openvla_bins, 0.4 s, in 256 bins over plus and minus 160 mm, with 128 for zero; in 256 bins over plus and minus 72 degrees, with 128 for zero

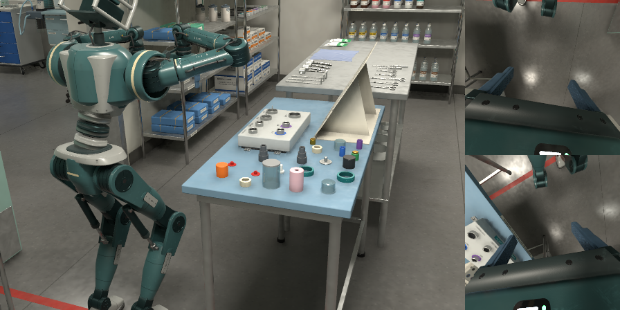R -193 -293 2031, 2 92 38, -84 -19 51, 110. L -421 -341 2260, 2 92 38, -84 -19 51, 110. Base. Camera 728, -3 -92 -38

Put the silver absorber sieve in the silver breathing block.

128 128 128 128 128 128 255 128 128 128 128 128 128 255 171 127 117
